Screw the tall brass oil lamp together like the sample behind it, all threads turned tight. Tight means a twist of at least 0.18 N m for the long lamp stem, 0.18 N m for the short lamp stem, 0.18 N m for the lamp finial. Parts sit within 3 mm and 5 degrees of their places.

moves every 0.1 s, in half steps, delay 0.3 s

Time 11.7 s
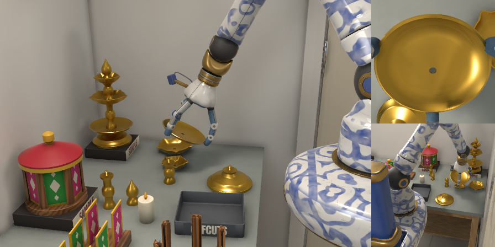C521 R496615520458591499559528575122t500430647i560534647m440534647e559494485

R552498452499500477500
R557500443500500472500
R559504442500500468500
R558508445499500466500
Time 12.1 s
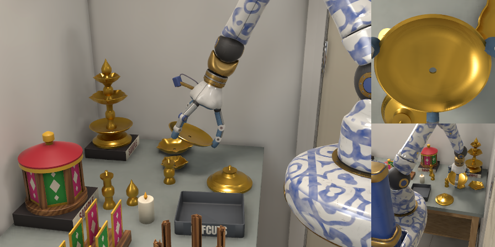C521 R502615515463593499561525575122t500430647i560534647m440534647e560491481

R557514448500500468500
R547524456500500472500
R534532467500500478500
R519534484
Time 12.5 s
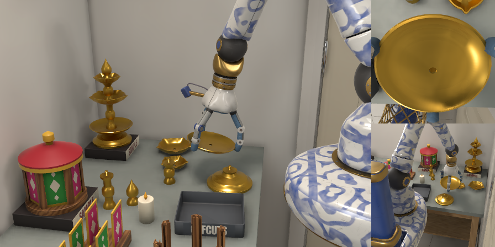C521 R514616504481598500564512576122t500430647i560534647m440534647e555487468

R507528495
R502516499
R500504500
hold
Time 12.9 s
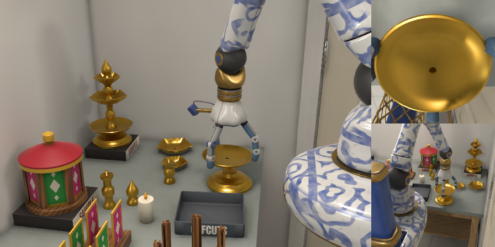C521 R524623496499600500565501576122t500430647i560534647m440534647e549490464

hold
R503500501
R506502500
R506502498
R506500498
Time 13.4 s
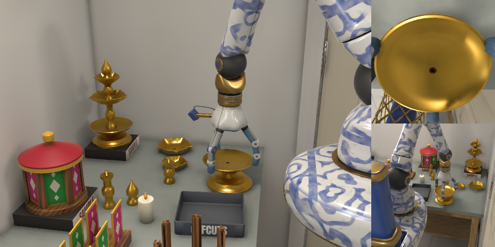C521 R524625496499600500566501576122t500430647i560534647m440534647e548491465

R504500499
R502502499
R500504500
R500504500
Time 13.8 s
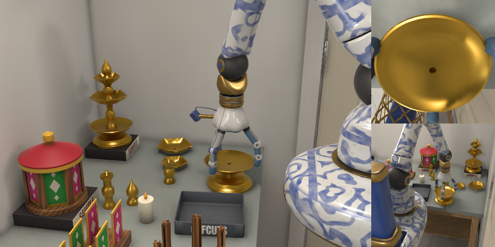C521 R525626495499600500565500576122t500430647i560534647m440534647e548491465

hold
R500500500
hold
hold
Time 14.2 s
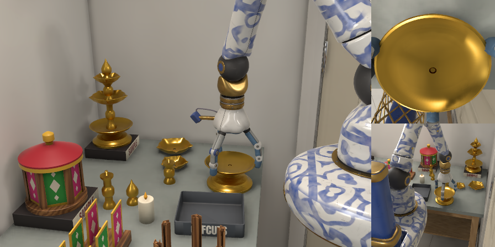C521 R526627495499600500565501576122t500430647i560534647m440534647e547491466

R501506502
R503514501
R502510499
hold
R500498500
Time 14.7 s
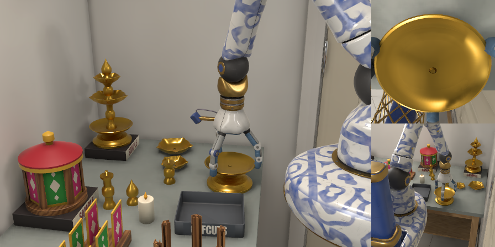C521 R526627495499600500565501576122t500430647i560534647m440534647e547492467

hold
R500500500t500506501i491496501m509496501
Rt500502501i497499501m503499501
Rt500499500i501500500m499500500
R500500500500498500500t500499500i501500500m499501500
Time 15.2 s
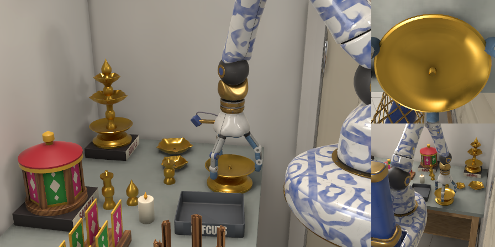C521 R526629495499600500566501576122t500430647i560534647m440534647e546493468

R500498500t500498500i501501500m499501500
R500486500t500498500i502501500m498501500
R500472500500502500500t500494500i505503500m495503500
R500472500i505503500m495503500
R500478500
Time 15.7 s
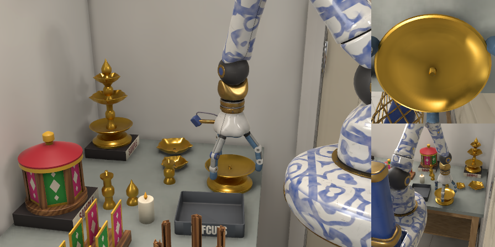C521 R526629495499600500565500576127t500428647i562535647m438535647e546493468

R500488500i501501500
Ri500501500
hold
hold
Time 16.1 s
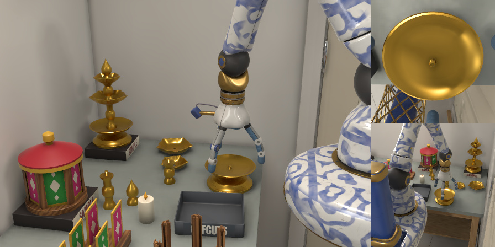C521 R526623495499600500566501576139t500422647i567538647m433538647e549489464

R499474498500494500500t500503500i498499500m502499500
R495446498501488502500t500509500i493496500m507496500
R489422494504478505500t500511500i490494500m510495500
R479406491509466507500t500509500i490494500m510495500
R467406487513456512500t500506500i491494500m509495500
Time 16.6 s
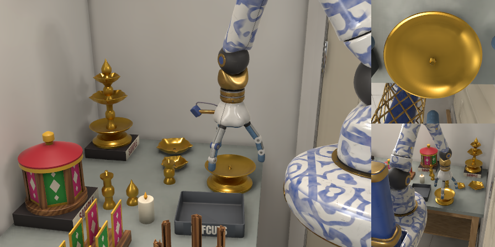C521 R526621495499600500564500577138t500423647i567539647m433538647e551488463

R455416483517452515500t500505500i490494500m510494500
R445430481520448518500t500505500i490495500m509494500
R440442479523444519500t500506500i490495500m510494500
R435454476524444518500t500507500i490494500m510494500
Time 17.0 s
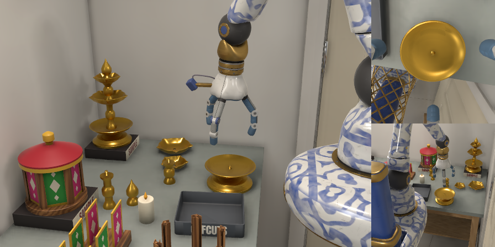C521 R521602493492600506543498590112t500435647i555531647m445532647e566479453

R428464477524442518500t500508500i490494500m510494500
R421472475526440516500t500509500i490494500m510494500
R419480474526440511500t500509500i491495500m509495500
R414488472525438503500t500508500i495497500m505498500
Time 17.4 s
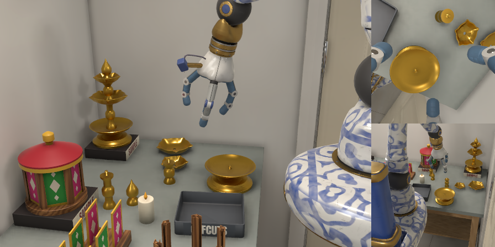C521 R507589489474595515504485599089t500442647i543525647m457525647e577476448

R411496471522438496500t500511500i497498500m504498500
R411504471519438488500t500501499i497498499m503498499
R414510474517438483500t500504499i493496498m508495498
R417518475512438476500t500505500i499500500m501500500
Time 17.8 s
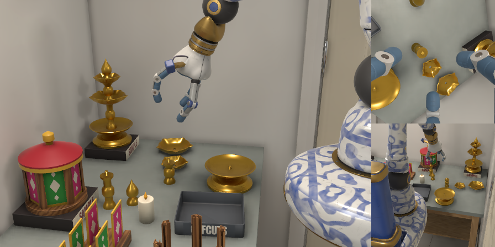C521 R489584483459590517461466586065t500453647i532519647m467519647e573477447

R420526476510440470500t500505500m498501500
R427534479506442467500t500501500m497502501
R434542481501444465500t500502500i502501500
R440556483499448466500
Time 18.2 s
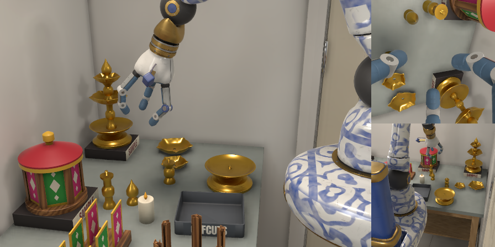C521 R470586476466593510422466552053t500460647i528516646m472516646e556483451

R447568486499450470500
R464570491498458479500
R481568495497470488500
R492556497499482496500
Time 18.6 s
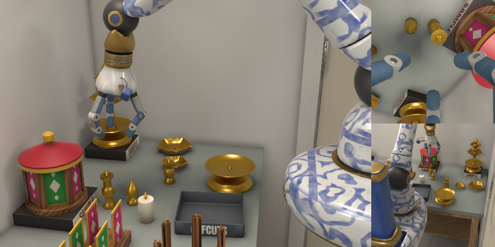C521 R455596472489599502401489512056t500463647i531518647m469518647e534499457

R496538500500490500500
R500518500
hold
hold
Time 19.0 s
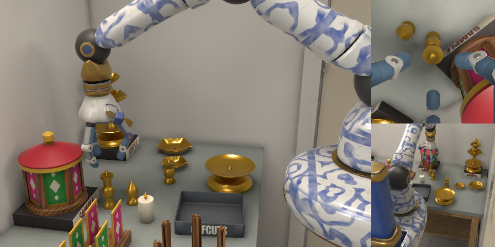C521 R451610470501600499401501489056t500464647i531518646m469518647e523514460

hold
R500500500
hold
R502506499t500505500i496498500m505497500
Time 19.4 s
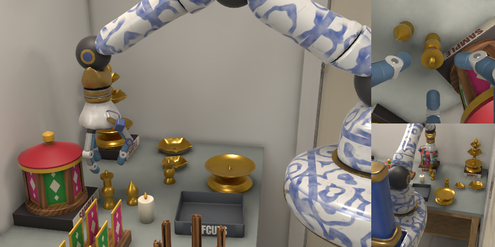C521 R450613470501600499401501486056t500464647i531518646m469518647e522515460

R504516499
R504528499t500505500i496498500
R502534499t500502499m503498499
R500532500501500502500t500506498i494496498m507496497
R500526500t500501500i499499500m501499500
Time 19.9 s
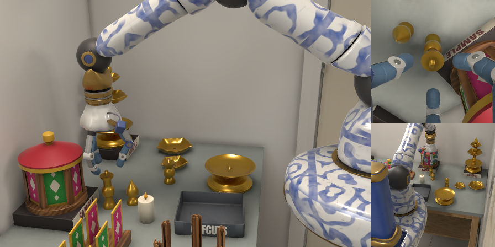C521 R451615470501600499401501486049t500468647i528517646m473516647e522515460

R500516500t500503500i496498499m504498499
Rt500498501i501501501m497502501
hold
Ri502501501
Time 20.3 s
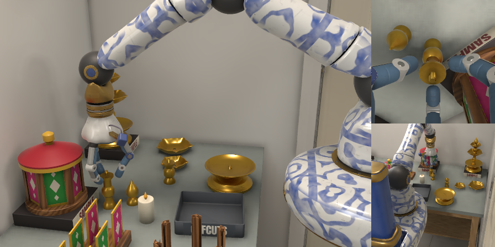C521 R451622470500600499401500486038t500473646i524514646m478513645e520518460

hold
Rt500505500i496497500m503498500
hold
Rt500505500i496497500
Rt500505500i496498500m503498500
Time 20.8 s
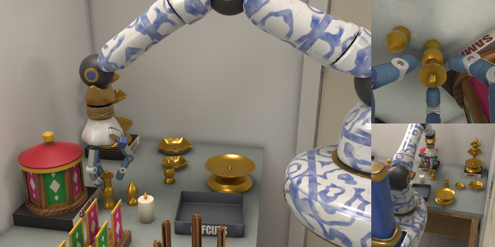C521 R451623470500600499401500486042t500471647i525515647m475515646e520518460

Rt500505500i496498500m503498500
Rt500499500i496498500m503498501
Rt500498500i500499500m503498501
Rt500507498i493496497m506497498
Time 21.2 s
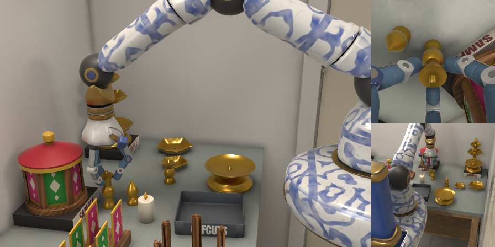C521 R451623470500600499401500486031t500478647i520511647m479512646e520518460

Rt500518493i481489490m517490490
Rt500525487i471484480m527485481
R500492500t500523488i473484481
R500480500t500510495i485491491m515492491
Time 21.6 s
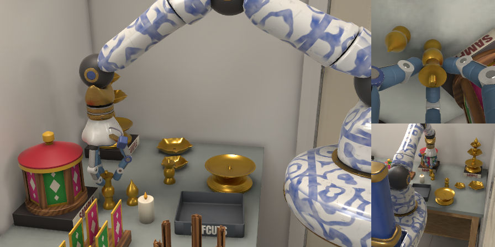C521 R451623470500600499401500486027t500479647i518510647m481511647e520518460

R500470500
R502464499
R502464499t500513493i482490488m518491489
R500472500t500516491i479489485m521489486
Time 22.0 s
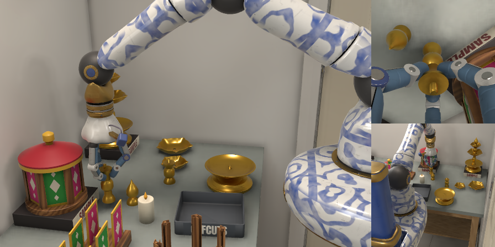C521 R451621470500600499401500486014t500486644i512507644m486508643e520518460

R500484500t500518490i476487483m523488484
R500492500
Rt500517490
hold
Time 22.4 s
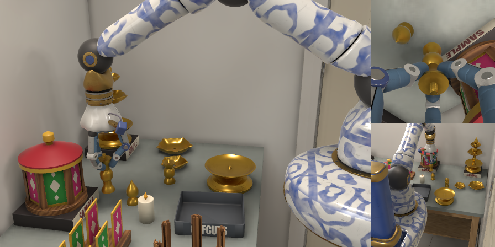C521 R451614470500600499401500486013t500486644i512507644m486508643e522514460

hold
R504478500501490502500
R510458503502478506500
R527444509505462513500
R544442513508450520500
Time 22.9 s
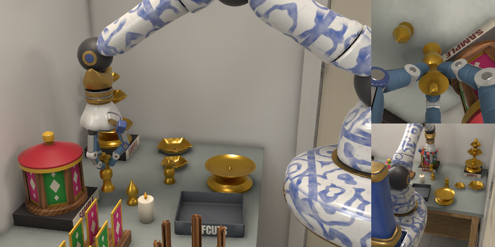C521 R451614470500600499401500486013t500486644i512507644m486508643e522514460

R559448518515444526500
R566460521519442527500
R573468521524442523500
R576476524527442519500
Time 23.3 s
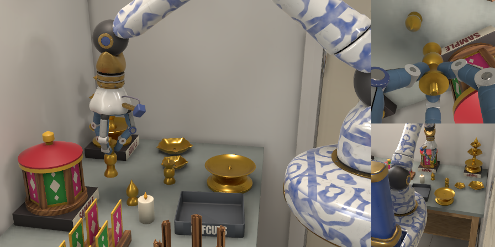C521 R456604471489599502409491460013t500486644i512507644m486508643e533501461

R580482524530440512500
R584486527531440503500i476487483m524489484
R586490528530440495500
R586494528530438488500
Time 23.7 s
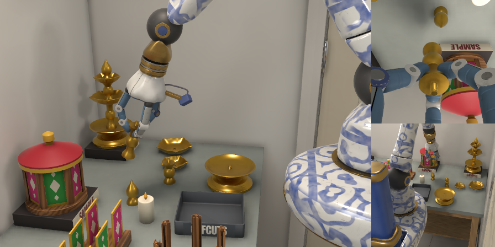C521 R471596477467594509439487422013t500486644i512507644m486508643e554486460

R584496527526438479500
R582500528521440472500
R577504527516440470500
R575506526510440466500
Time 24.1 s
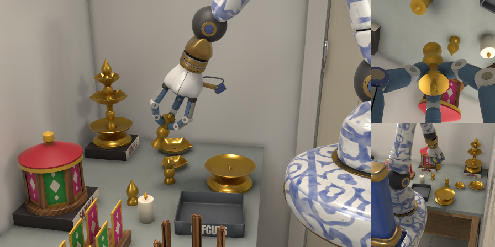C521 R490594483462592515482508402013t500487644i512507644m487508643e569479459

R570510526503440464500
R568516525498438467500e512510542
R563522524492438469500
R556528523489438472500
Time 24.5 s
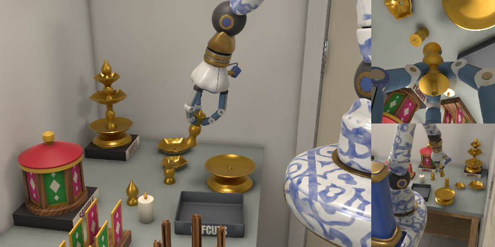C521 R505595489474596513525520405013t500487644i512508644m487508643e577478460

R541538516489444478500
R525544509492454486500
R514542503497474493500t499517490i476488483m524489485e496526551
R504534500499492498500
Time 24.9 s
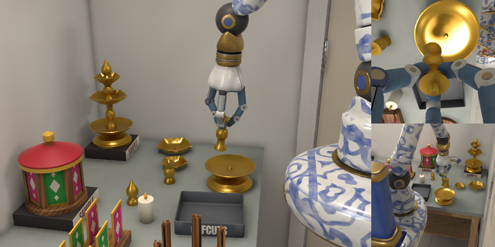C521 R522600494496600502573504432013t500487644i512508644m487508643e579481472

R500518500
hold
hold
hold
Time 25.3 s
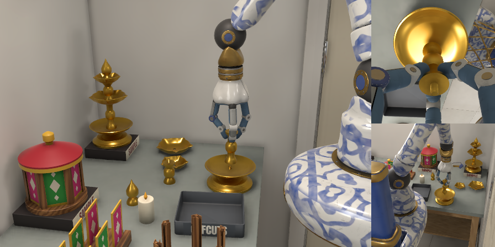C521 R526610496503600498587496450013t500487643i512508644m486508644e577487483

R501504502
R501512502
R501514502
R500512500
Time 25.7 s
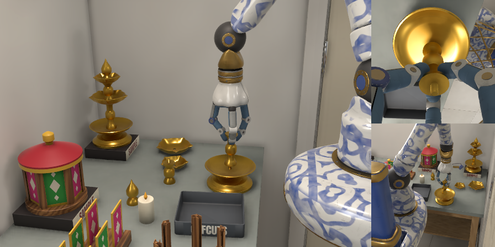C521 R526610496503600498586497450013t500487643i512508644m486508644e577487483

R500506500
R503504501t499516490m525490484
hold
hold
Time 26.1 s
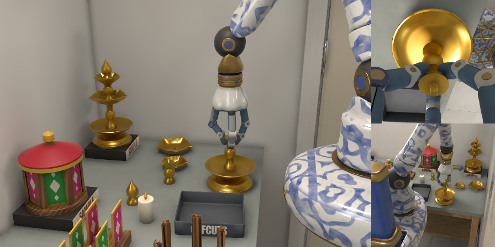C521 R525613496503600498586497450013t500487643i511508643m486508644e575488485

R503504501500524500500
R504504500500554500500
R504504500500580500500
R504504500500600500500
R504502500501610502500
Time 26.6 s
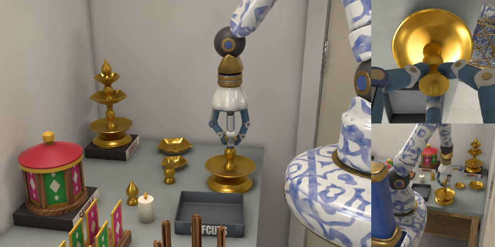C521 R525613496502600497579497439013t500487643i511508643m486509643e575488485

R504502500500612500500
R504502499498612501500
R504502499500610500500
R504502499500610500500
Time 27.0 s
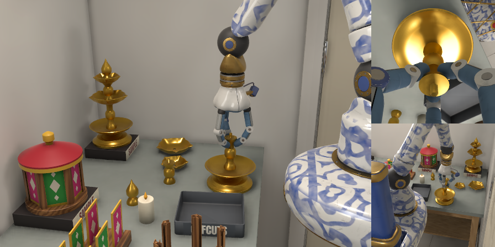C521 R526613496499600497516497401013t500487643i511508643m486509643e573486480

R502502499500612500500
R502502499500612500500
R501502497500610500500t499515491i475488482
R501502497500610500500
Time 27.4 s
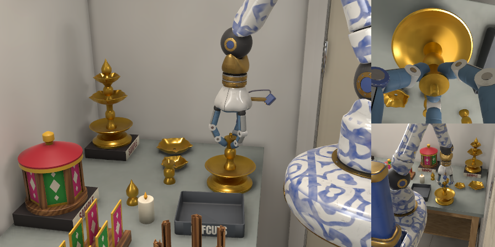C521 R526613495497600497446496416013t500487643i512508643m487509643e569484475

R499502498500612500500
R499502498500612500500
R500502500498612501500
R500502500498610501500
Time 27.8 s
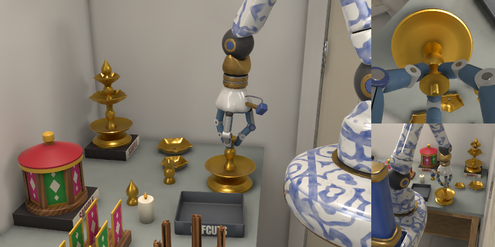C521 R526614495496600500401496485013t500487643i512508643m487509643e566483469

R498502501500610500500
R498502501500612500500
R498502501500612500500t499515491m525489483
R498502501500610500500
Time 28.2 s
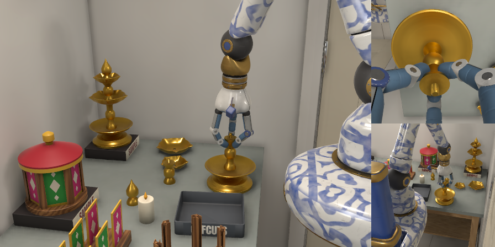C521 R526614495498600502430497571013t500487643i512508644m487509643e562483464

R499502503500612500500
R499502503498612501500
R499502503498610501500
R499502503500610500500
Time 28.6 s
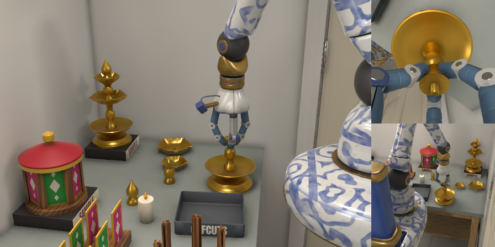C521 R526614495500600503496497600013t500487643i512508644m487509643e556484459

R499502503500610500500
R501500504500612500500
R501500504500612500500
R501502502500610500500
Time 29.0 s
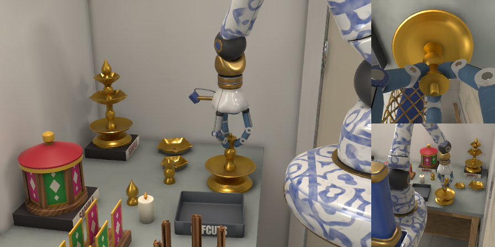C521 R525614495503600501579497561013t500487643i512508643m487509643e551486454

R501500504498610501500t499516491i475489482
R501500502498612501500t499515491
R503500501500610500500t499515491
R503500501500610500500t499515491
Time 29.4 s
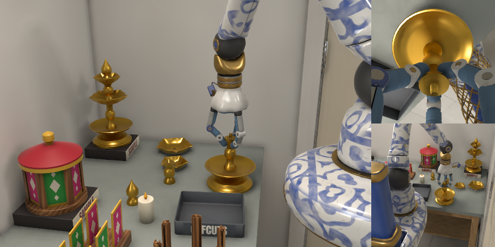C521 R526614496503600499600497492013t500487643i512508643m487509643e546489450

R503500501500602500500t499515491m526489483
R503500501500562500500t499515491
R501500502500520500500t499515492
Rt499515492
